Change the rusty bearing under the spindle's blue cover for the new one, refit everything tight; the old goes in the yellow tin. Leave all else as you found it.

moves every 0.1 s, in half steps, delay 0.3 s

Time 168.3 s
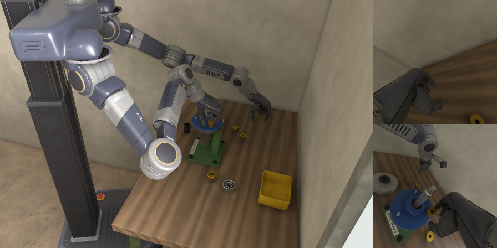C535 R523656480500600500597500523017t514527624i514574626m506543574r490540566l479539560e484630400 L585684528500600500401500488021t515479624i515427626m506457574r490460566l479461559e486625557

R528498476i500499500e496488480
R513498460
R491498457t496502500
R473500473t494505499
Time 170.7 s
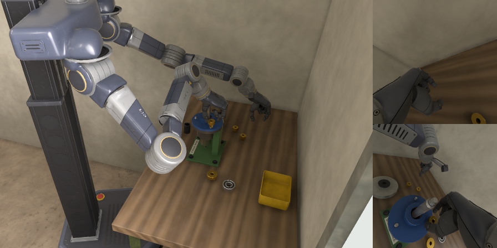C535 R528655482500600500597500524018t521522625i515566625m506543574r490540566l479539560e487629403 L584684529500600500401500487021t515479624i515427626m506457574r490460566l479461559e486625557

R495500523498558501500e541504569
R497498509500588500500e541508590 L497498503
R497498503499580498500e530510581
R496500501499562498500e536478554
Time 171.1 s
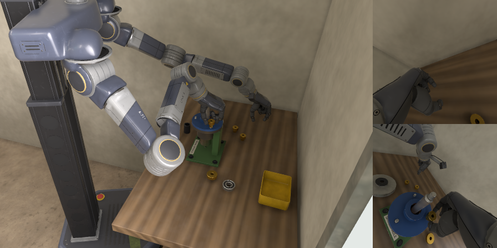C535 R526656482499600500599501513013t514527624i515567625m506543574r490540566l479539560e486630403 L584684528500600500401500488021t515479624i515427626m506457574r490460566l479461559e486625557

R497500499500554500500e563410526
R499498498498550501500e569380518
R499498496498532501500e538422515
R497498499500512500500
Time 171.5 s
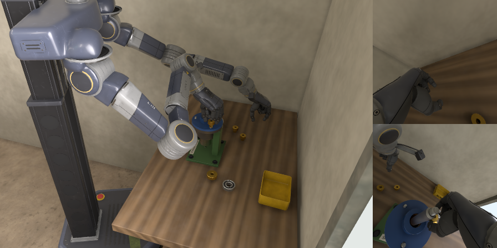C535 R525656483500600501591500458014t515526625i515568625m506543574r490540566l479539560e494630419 L584684529500600500401500488021t515479624i515427626m506457574r490460566l479461559e486625557

hold
R498498501
R498498501t501505500i500497501
R498498501500498500500t500506500e503490497
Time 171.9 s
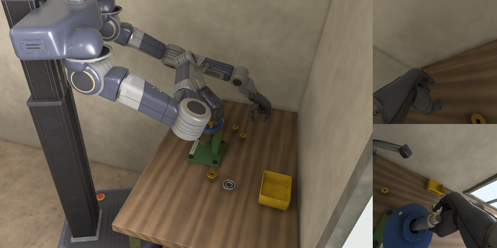C535 R526656482500600500581499441014t515526625i515567625m506543574r490540566l479539560e503613421 L584684529500600500401500488021t515479624i515427626m506457574r490460566l479461559e486625557

Rt500506500i500495500e505484496
R498498501500498500500t500503499e506482498
R498500501500496500500t501508497i501490497m500500498r500500499l500500499e505482496
R498500501500496500500t501513496i502485496m500500497r500500497l500500497e505482494
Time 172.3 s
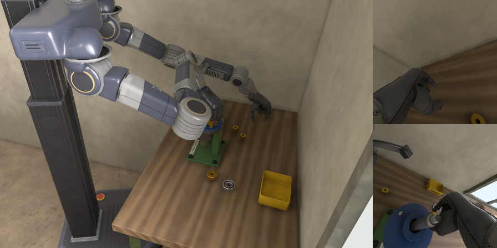C535 R526656482500600500581500442011t515529625i515566626m506543574r490540566l479539560e504612421 L584684529500600500401500488021t515479624i515427626m506457574r490460566l479461559e486625557

R498498501500488500500t501515496i502484495m500500497l501500497e505474488
R498498501500448500500t501515496m500500497r500500497e497458451
R497500499501408502500m500500497r500500497l501501497
R497498499503390501500m500500497
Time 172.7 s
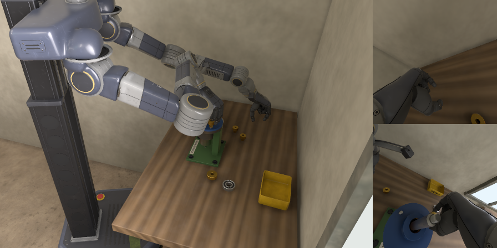C535 R526656482500600500583500444009t515530624i515565626m507543572r490540564l479539558e505608421 L584684529500600500401500488021t515479624i515427626m506457574r490460566l479461559e486625557

R497498499502388499500m500500497r500500497
R498498501502398499500m500500497r500500497l500500498e446474410
R498500501500408500500
R498500501500416500500m500500497r499501498l500500498e468460453
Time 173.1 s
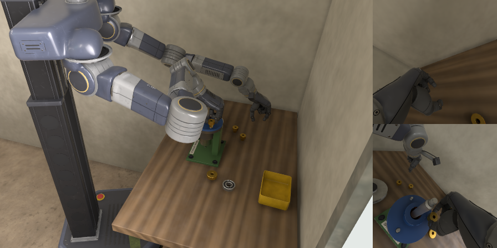C535 R526656482499600500599501510009t515530624i515564626m507544569r491540561l479540555e500601404 L584684529500600500401500488021t515479624i515427626m506457574r490460566l479461559e486625557

R498500501502426499500
R498498501503432501500
R500498500503438501500m500501498r500501499l500501499
R501498502502462499500
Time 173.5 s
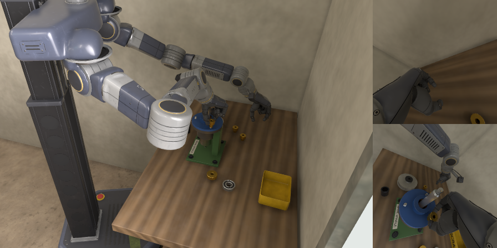C535 R525656482500600499570501571009t515530624i515564626m507544565r490540558l479540553e490594389 L584685529500600500401500488021t515479624i515427626m506457574r490460566l479461559e486625557

hold
Rr500501499l500501499
hold
Rt500511497i502489497
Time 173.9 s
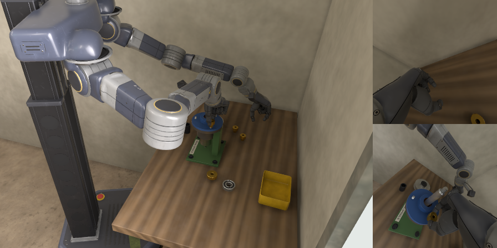C535 R526656482500600500541500591009t516530625i515564626m507545563r490541557l478541552e488592386 L584684529500600500401500488021t515479624i515427626m506457574r490460566l479461559e486625557

R499498503500504500500t500504499i501496499
R499498503500512500500t500499500i500501500r500499501l500499501
R498500501497532499500t500498500i500502500e503498503
R496500501497552499500t500497500i499504500
R496500501500562500500t500496500i500505500
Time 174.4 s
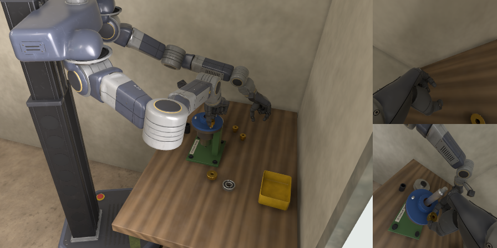C535 R526656482500600500544500590011t515529625i515564626m507545563r490542556l478542551e488592386 L584684529500600500401500488021t515479624i515427626m506457574r490460566l479461559e486625557

R496500501500572500500i500503500m500499505r500500502l501499503
R498498501500586500500m500498507r500499506
R499498503500594500500m500498508
R499498503499604498500t500500499m499500506r500500503l501498503e554534592
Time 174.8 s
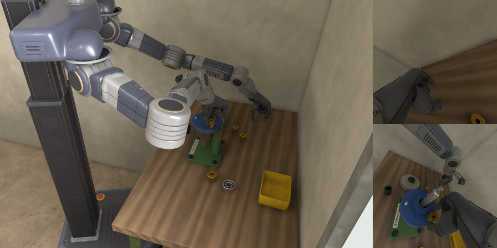C535 R525656482500600500575501566017t515525625i515569626m507545563r490541557l478541552e490592387 L584684529500600500401500488021t515479624i515427626m506457574r490460566l479461559e486625557

R499500503499612498500m499501504r500500502l501498503
R497500503498614501500m500500502r500500502e548518619
R496500501498602501500m500501502e541476609
R496498499497560499500r500500502l500501501e524466562
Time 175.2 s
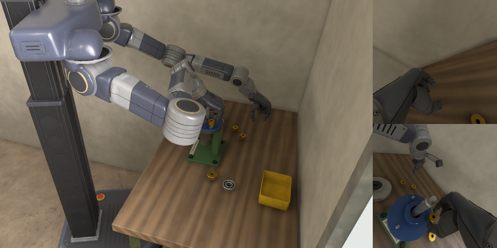C535 R526655482500600501600500497017t515524624i515569626m506543572r490540563l479539556e499600401 L584684529500600500401500488021t515479624i515427626m506457574r490460566l479461559e486625557

R496498499498520501500
hold
Rl500500501
Rl500500501
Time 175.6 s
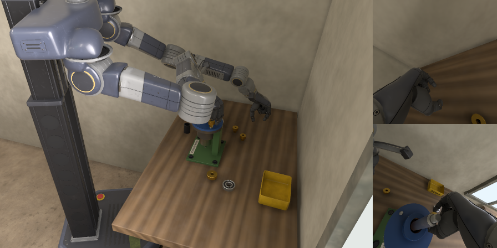C535 R526656483501600500581500442018t515524624i515569626m506544574r490540565l479538558e507599421 L584684529500600500401500488021t515479624i515427626m506457574r490460566l479461559e486625557

hold
R498500501
R500500500
hold
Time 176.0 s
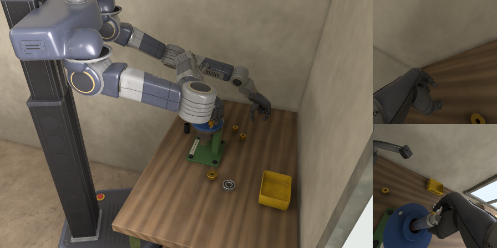C535 R526656482500600500581500442018t515524624i515569626m506544574r490540566l479538559e507599421 L584684529500600500401500488021t515479624i515427626m506457574r490460566l479461559e486625557

hold
Rt500499501i500498500
Rt500503501i500494500
R497500499500498500500e502484499
Rt499500500i500494500
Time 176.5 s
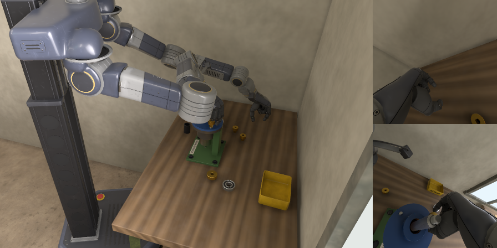C535 R526656482500600500581500442018t515524624i515569626m506544574r490540566l479539559e507599421 L584684529500600500401500488021t515479624i515427626m506457574r490460566l479461559e486625557

R497500499500498500500t500504499i500497499
R496500501500496500500t500507498i501493498m500500498r500500499l500501499
R496500501500486500500t500511498i501490497m500500497r500500497l500501498
R498498501500448500500t500509498i501489497m500500497l501500497
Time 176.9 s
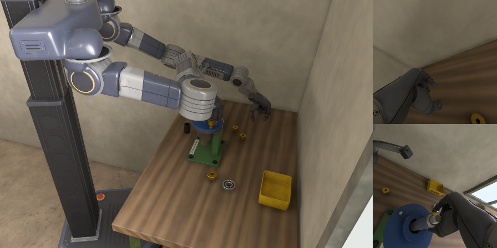C535 R526656482500600500582500442014t515525625i515565626m506544574r490540566l479539559e507597421 L584684529500600500401500488021t515479624i515427626m506457574r490460566l479461559e486625557

R498498501500410500500t501510497i502487496m500500497r500500497l501500497e477464419
R497498499502392499500t501512497i502486496m500500497r500500497
R496498499502390499500t501513497i502486496m500500497l500500498e450466394
R496498501500396500500i502485496m500500497r500500497l500500498
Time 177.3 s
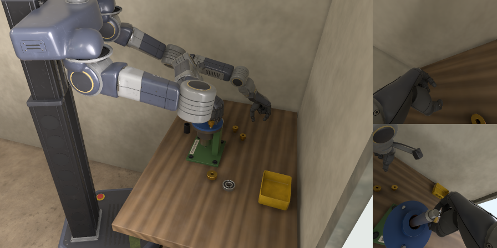C535 R526656482499600500595500468010t515529624i515563625m506544572r490540563l479539557e506595416 L584684529500600500401500488021t515479624i515427626m506457574r490460566l479461559e486625557

R496500501500404500500m500500497l500501498e454464435
R498500501502418499500t500513496m500500497r500500497l500501498
R499500498503434501500
R499500498501444502500m500500497r499501498l500501498
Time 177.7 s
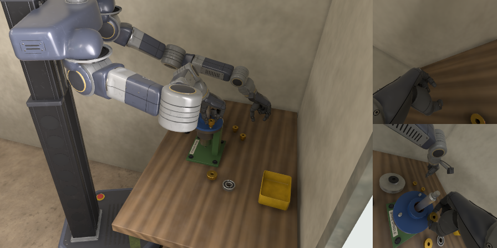C535 R525656482500600499589501546009t516529624i515563626m506544568r491540560l479539554e496587396 L584684529500600500401500488021t515479624i515427626m506457574r490460566l479461559e486625557

R500500500500446500500
R500500500502456499500e496508495
R500498500502478499500m500501498r500502499l500501499
hold
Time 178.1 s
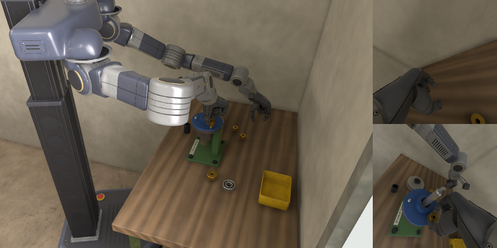C535 R525656482500600499555501584009t515529624i515563626m507544565r490540557l479541552e491579389 L584684529500600500401500488021t515479624i515427626m506457574r490460566l479461559e486625557

hold
hold
hold
R498496501
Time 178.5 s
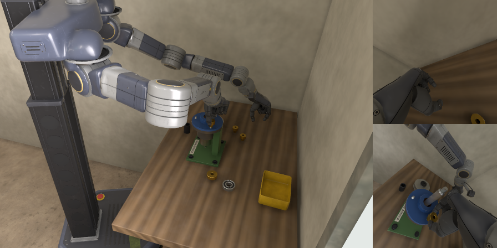C535 R526656482500600500542500591010t515529624i515563626m507545562r490542556l478542551e490580389 L584684529500600500401500488021t515479624i515427626m506457574r490460566l479461559e486625557

R498494501
R498494501
R498494501
R496492501
R496492501
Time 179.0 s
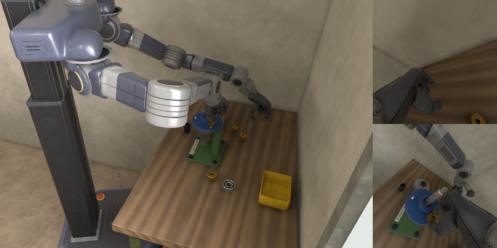C535 R526655482500600500542500591010t515529624i515563626m507545562r490542556l478542551e490580388 L584684529500600500401500488021t515479624i515427626m506457574r490460566l479461559e486625557

R498494501
R498496501
hold
hold
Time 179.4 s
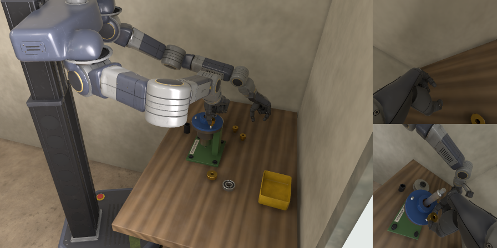C535 R526654482500600500542500591010t515529624i515563626m507545562r490542556l478542551e490579388 L584684529500600500401500488021t515479624i515427626m506457574r490460566l479461559e486625557

R496498501e502514499
Re497544490
Re494570489 Le501496497
R498498501e494578494
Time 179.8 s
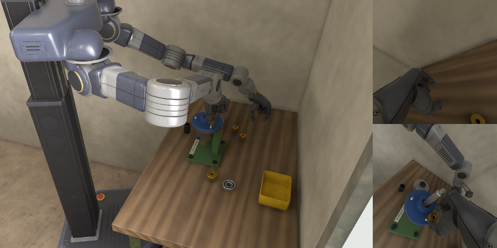C535 R526654482500600500542500591010t515529624i515563626m507545562r490542556l478542551e490579388 L584684529500600500401500488021t515479624i515427626m506457574r490460566l479461559e486625557

Re491580497
Re489586504
Re488580510
Re488576514
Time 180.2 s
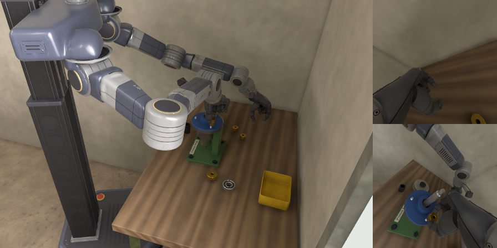C535 R526653482500600500542500591010t515529624i515563626m507545562r490542556l478542551e488592386 L584684529500600500401500488021t515479624i515427626m506457574r490460566l479461559e486625557

Re488576521
Re490562520
hold
hold
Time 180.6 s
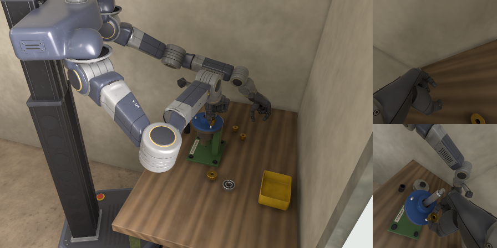C535 R526653482500600500542500591010t515529624i515563626m507545562r490542556l478542551e485610387 L584684529500600500401500488021t515479624i515427626m506457574r490460566l479461559e486624557

hold
R498484501
R500472500500502500500
R513486488500512500500
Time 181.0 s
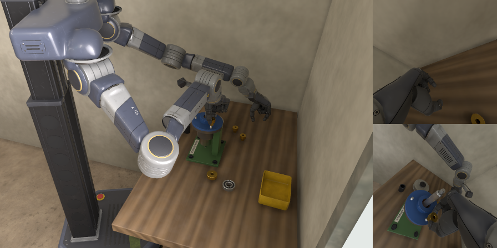C535 R526653482500600500542500591010t515529624i515563626m507545562r490542556l478542551e483618389 L584684529500600500401500488021t515479624i515427626m506457574r490460566l479461559e486625557

R526510475500522500500
R533538466500528500500
R537560463500532500500
R539570463500532500500
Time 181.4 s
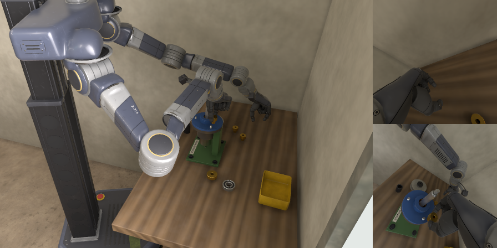C535 R528651480500600500548500588010t515529624i515563626m507545562r490542556l478542551e484616389 L584684529500600500401500488021t515479624i515427626m506457574r490460566l479461559e486625557

R539570463499532498500
R539570463499532498500e478532505
R539570465500532500500e482530508
R539570465500532500500e483532514
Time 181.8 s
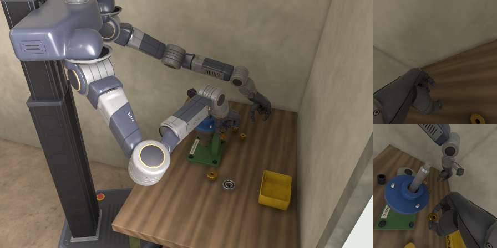C535 R537664472500600500567500574010t515529624i515563626m507545562r490542556l478542551e478623388 L584684529500600500401500488021t515479624i515427626m506457574r490460566l479461559e486625557

R537570463499532498500e485534517
R533564466499530498500t502513496
R531554471499526498500
R522540478497520499500
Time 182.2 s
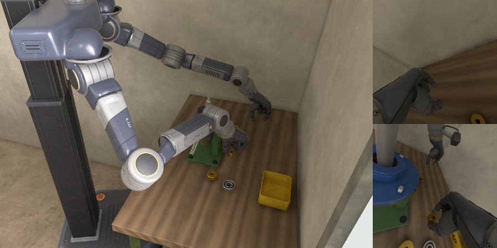C535 R546681463499600500583500555010t515529624i515563626m507545562r490542556l478542551e473630389 L584684529500600500401500488021t515479624i515427626m506457574r490460566l479461559e486625557

R514528485500514500500
R506514494500506500500
hold
R498496501
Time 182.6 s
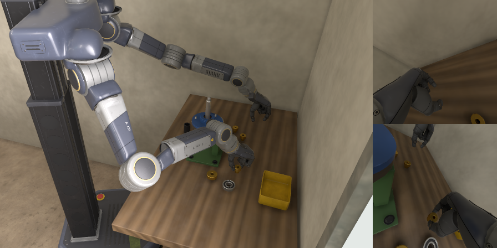C535 R552692457500600500592500539010t515529624i515563626m507545562r490542556l478542551e470637393 L584684529500600500401500488021t515479624i515427626m506457574r490460566l479461559e486625557

hold
hold
hold
hold
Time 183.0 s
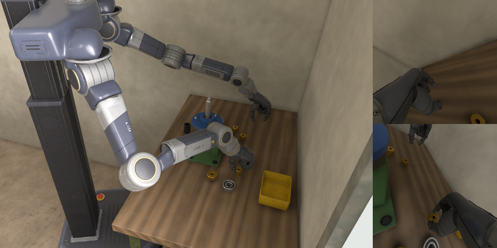C535 R553693457500600500593500538010t516529624i515563626m507545562r490542556l478542551e470637394 L584684529500600500401500488021t515479624i515427626m506457574r490460566l479461559e486625557

R498496501
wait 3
R498500501
R498506501
R498508501
R496508501
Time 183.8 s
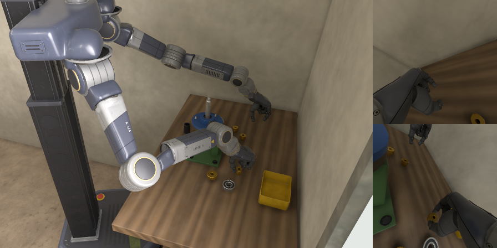C535 R553693457500600500592500538010t516529624i515563626m507545562r490542556l478542551e470637394 L584684529500600500401500488021t515479624i515427626m506457574r490460566l479461559e486625557

R496508501
R498510501499502498500
R498510501
R498510501
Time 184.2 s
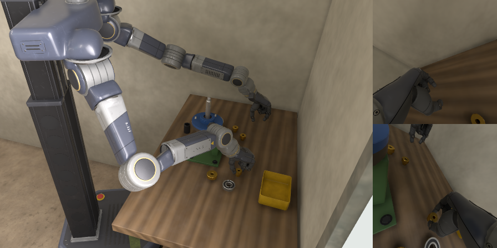C535 R553695457500600500592500538010t516529624i515563626m507545562r490542556l478542551e470638394 L584684529500600500401500488021t515479624i515427626m506457574r490460566l479461559e486625557

R498508501
hold
hold
R500500500500500500500
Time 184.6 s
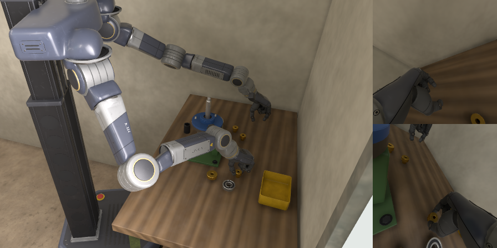C535 R553697457501600500593499537010t515529624i515562626m507545562r490542556l478542551e469639395 L584684529500600500401500488021t515479624i515427626m506457574r490460566l479461559e486625557

hold
R498500501
hold
R498498501
hold
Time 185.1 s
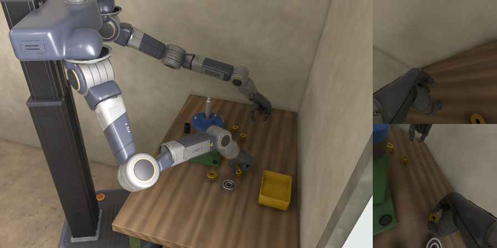C535 R553697457501600500593499537010t516528624i515562626m507545562r490542556l478542551e469639395 L584684529500600500401500488021t515479624i515427626m506457574r490460566l479461559e486625557

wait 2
Rt501514497i502487496
R498504501t500507499i501494498
R498508501499500503500t500499500i500501500
Rt500499500i500502500
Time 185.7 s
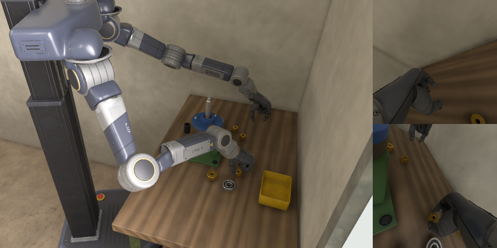C535 R553697457501600500593499537010t516528624i515562626m507545562r490542556l478542551e469639395 L584684529500600500401500488021t515479624i515427626m506457574r490460566l479461559e486625557

R496502501t500497500i500503500
R496484501t500496500i500503500
R495464504502498499500t500491500i500511500m500499503r500499502l500499502
R487448512505490503500t500484500i500517500m500499506r500499504l500499503
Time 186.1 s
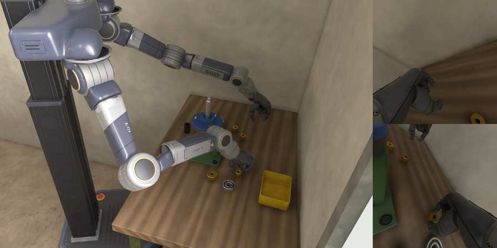C535 R553697457500600499593500537013t515527624i515564626m507545562r490542556l478542551e470639395 L584684529500600500401500488021t515479624i515427626m506457574r490460566l479461559e486625557

R477438526510480505500t500482500i500520500r500497505l501498506
R470432537513474508500t500488500m500500506r500499506l500499504e517468480
R465428541516470510500m500500506e520466483
R463426543516468510500r500501503l500500502e522468489
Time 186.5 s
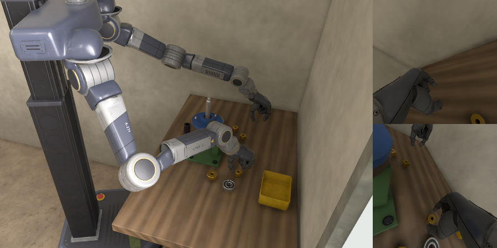C535 R552691458499600501591501540026t515518624i515574626m507544565r490542558l478541552e470637394 L584684529500600500401500488021t515479624i515427626m506457574r490460566l479461559e486625557

R463426543516468512500m500499503r500500502
R464426545514468512500r500500502
R466426544512468513500m500500501l500500502
R466434544513468515500
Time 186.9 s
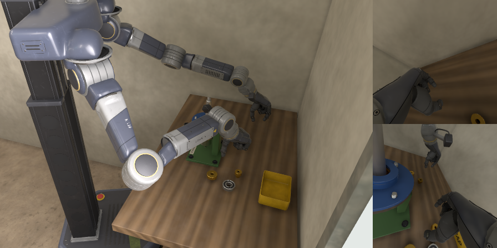C535 R545675467491599511580500559045t515506624i515588626m507544572r490540564l478540557e473630390 L584684529500600500401500488021t515479624i515427626m506457574r490460566l479461559e486625557

R466444544511470515500
R466458544511470515500l501499501e538482526
R466472546511468515500
R466484546510468518500
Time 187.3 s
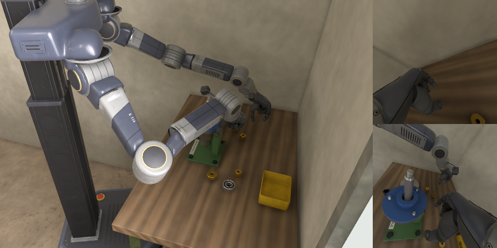C535 R537659477478596518563500578045t515506624i515588626m507544574r490540566l478540559e480625391 L584684529500600500401500488021t515479624i515427626m506457574r490460566l479461559e486625557

R466494544507470517500
R468500539505474515500
R474504531504480511500
R486502517502488506500
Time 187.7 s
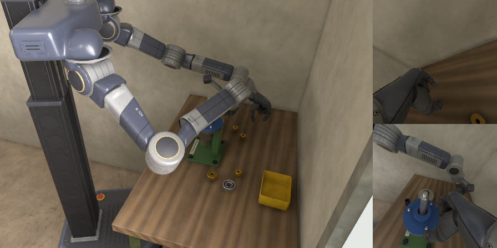C535 R529653487462591518542500591045t515506624i515588626m507544574r490540566l479539560e488623398 L584684529500600500401500488021t515479624i515427626m506457574r490460566l479461559e486625557

R494500506
hold
hold
hold
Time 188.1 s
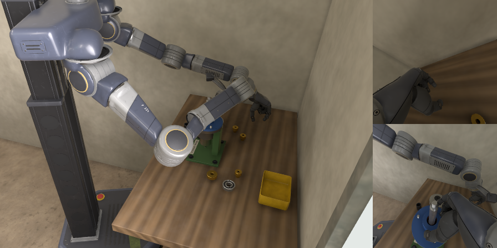C535 R524653494452587513528500596045t515506624i515588626m507544574r490540566l479539560e492623405 L584684529500600500401500488021t515479624i515427626m506457574r490460566l479461559e486625557

hold
R498500501
R498502501
hold
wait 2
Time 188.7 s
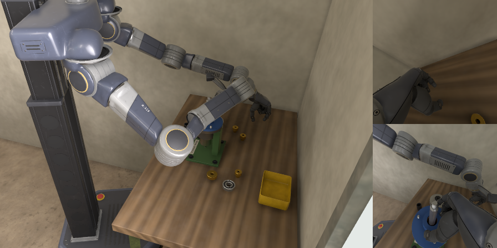C535 R524653494452587513528501596045t515506624i515588626m507544574r490540566l479539560e492623405 L584684529500600500401500488021t515479624i515427626m506457574r490460566l479461559e486625557

R497512499503502501500
R497526499
R497530499e494508500
R497526499
R497516499
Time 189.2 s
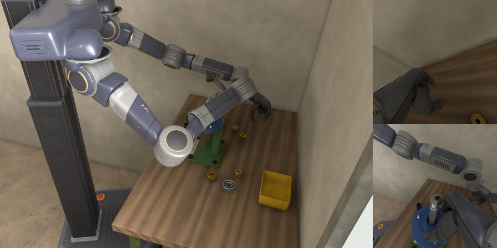C535 R524654494452586514528500596045t515506624i515588626m507544574r490540566l479539560e491624405 L584684529500600500401500488021t515479624i515427626m506457574r490460566l479461559e486625557

hold
hold
hold
hold
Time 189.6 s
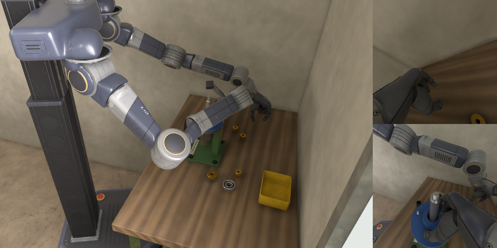C535 R524660493451586515528500596045t515506624i515588626m507544574r490540566l479539560e490626405 L584684529500600500401500488021t515479624i515427626m506457574r490460566l479461559e486625557

Rt500504500i500497500
Rt500505500i500496500
hold
Rt500504500i500496500
Rt500504500i500496500
Ri500496500
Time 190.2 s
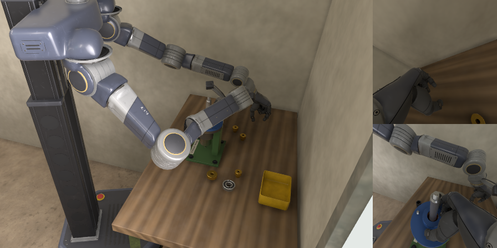C535 R524660493452586515528500596040t515510624i515585626m507544574r490540566l479539560e490626405 L584684529500600500401500488021t515479624i515427626m506457574r490460566l479461559e486625557

Rt500499500i500500499
Rt501510499i501490499m500500499r500500499l500500499
Rt501521497i502479497m500500497r500500497l500500497
Rt502529495i503471495l501500497
Rm500500497r500500497
R498498501t502530493i502470493m500500497r500500497l501501497
Rm500500497
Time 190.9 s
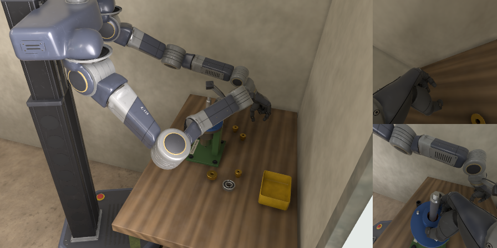C535 R524660493452586515528500596034t515514624i516581625m507544572r490540564l479539558e490626405 L584684529500600500401500488021t515479624i515427626m506457574r490460566l479461559e486625557

Rm500500497r500500497
Rm500500497r500500497l500500498
hold
Rm500500497r500501497l500500498
